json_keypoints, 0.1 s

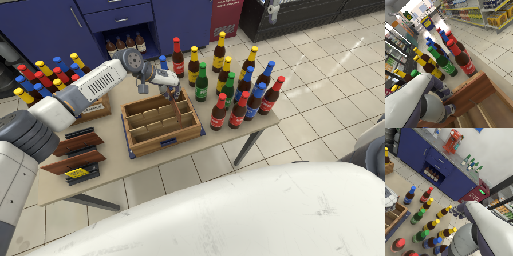R 489 -330 523, 0 0 -100, 100 0 0, 96, tips 15 -12 123, 21 106 124, 4 106 125, -13 107 122, -28 104 102. L 566 -105 188, -3 -4 -100, 1 100 -4, 0, tips 14 -39 124, 23 -54 125, 6 -53 125, -10 -43 56, -22 -42 51. Base. Head -20 61. Camera 112 -23 745, 46 -17 -87, -35 -94 0
{"right": {"points": [488.7, -329.7, 642.5, 430.7, -329.7, 522.5, 546.7, -329.8, 522.5], "thumb": [14.9, -12.0, 123.1], "index": [21.1, 105.6, 124.2], "middle": [3.9, 106.3, 125.3], "ring": [-12.6, 106.7, 121.6], "little": [-28.2, 104.4, 102.2]}, "left": {"points": [569.3, -100.5, 308.3, 566.2, -95.2, 188.1, 566.0, -115.2, 188.9], "thumb": [14.5, -39.4, 123.9], "index": [23.1, -54.0, 125.2], "middle": [5.9, -53.3, 125.3], "ring": [-9.9, -43.0, 56.1], "little": [-22.0, -42.3, 50.8]}, "base": [0.0, 0.0, 0.000], "head": [-0.355, 1.056]}

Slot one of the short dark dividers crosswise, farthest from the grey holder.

{"right": {"points": [488.8, -330.0, 642.4, 430.8, -330.0, 522.4, 546.8, -330.0, 522.4]}, "left": {"points": [566.0, -101.4, 303.4, 565.3, -95.7, 183.1, 564.9, -115.9, 183.8], "thumb": [15.6, -53.3, 119.0], "index": [21.6, -46.8, 122.1], "middle": [5.2, -45.6, 121.1], "ring": [-10.0, -43.2, 56.0], "little": [-21.6, -42.3, 50.7]}, "base": [-0.2, 0.0, 0.000]}
